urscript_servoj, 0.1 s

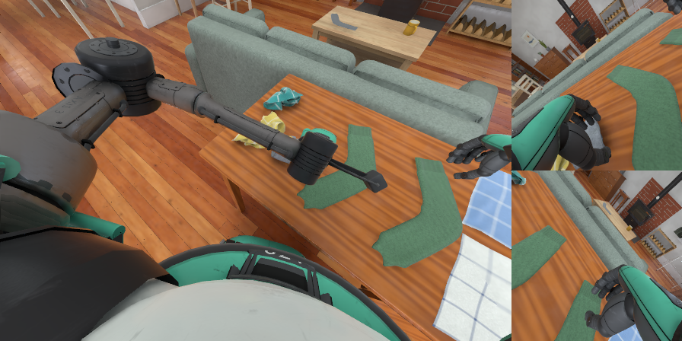R joints -17 63 24 120 56 -64 19, 446 -404 890, 0 0 -100, 100 -1 0, 30, tips 15 26 124, 21 71 126, 4 72 125, -13 73 121, -28 75 109. L joints 87 22 -101 123 29 -85 95, 394 -65 876, 13 -3 -99, -96 24 -13, 46, tips 15 -16 125, 21 -77 126, 4 -78 125, -13 -75 121, -27 -77 109. Torso joints 244. Base. Head 15 55. Camera 121 18 1277, 45 15 -88, 26 -97 -3
servoj([-0.2944, 1.1028, 0.4151, 2.0948, 0.9737, -1.1223, 0.3318]) # right
rq_move(174) # right
set_thumb([0.015, 0.026, 0.124]) # right
set_index([0.021, 0.071, 0.126]) # right
set_middle([0.004, 0.072, 0.125]) # right
set_ring([-0.013, 0.073, 0.121]) # right
set_little([-0.028, 0.075, 0.109]) # right
servoj([1.5131, 0.3771, -1.7705, 2.1539, 0.4990, -1.4847, 1.6562]) # left
rq_move(133) # left
set_thumb([0.015, -0.016, 0.125]) # left
set_index([0.021, -0.077, 0.126]) # left
set_middle([0.004, -0.078, 0.125]) # left
set_ring([-0.013, -0.075, 0.121]) # left
set_little([-0.027, -0.077, 0.109]) # left
set_torso([0.244])
set_base([0.000, 0.000, 0.0000])
set_head([0.2607, 0.9614])

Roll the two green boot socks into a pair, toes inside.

servoj([-0.2634, 1.1225, 0.3709, 2.0591, 0.9772, -1.0953, 0.3313]) # right
rq_move(161) # right
set_thumb([0.015, 0.021, 0.124]) # right
set_index([0.021, 0.072, 0.126]) # right
set_middle([0.004, 0.071, 0.125]) # right
set_ring([-0.013, 0.073, 0.122]) # right
set_little([-0.027, 0.075, 0.109]) # right
servoj([1.5052, 0.2951, -1.7644, 2.1291, 0.5294, -1.4555, 1.6129]) # left
rq_move(153) # left
set_thumb([0.015, -0.020, 0.124]) # left
set_index([0.021, -0.073, 0.126]) # left
set_middle([0.004, -0.074, 0.125]) # left
set_ring([-0.013, -0.074, 0.121]) # left
set_little([-0.027, -0.075, 0.109]) # left
set_base([0.000, 0.000, 0.0001])
